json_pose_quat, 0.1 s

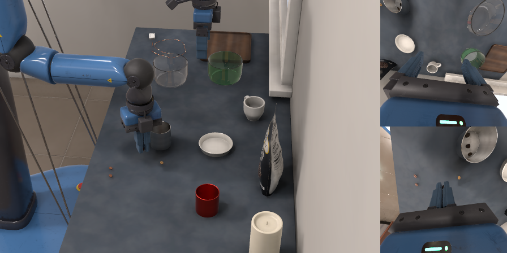R 399 -266 831, 0 0 -100, 89 46 0, 6. L 533 18 977, 0 0 -100, 0 100 0, 94. Camera 650 -1522 1882, -8 79 -61, 100 10 0
{"right": {"position": [0.399, -0.266, 0.831], "rotation": [0.000, -0.518, -0.855, 0.002], "gripper": 0.006}, "left": {"position": [0.533, 0.018, 0.977], "rotation": [0.000, 0.000, -1.000, 0.000], "gripper": 0.094}}

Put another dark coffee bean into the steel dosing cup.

{"right": {"position": [0.416, -0.216, 0.841], "rotation": [0.000, -0.515, -0.857, 0.003], "gripper": 0.004}, "left": {"position": [0.533, 0.017, 0.977]}}
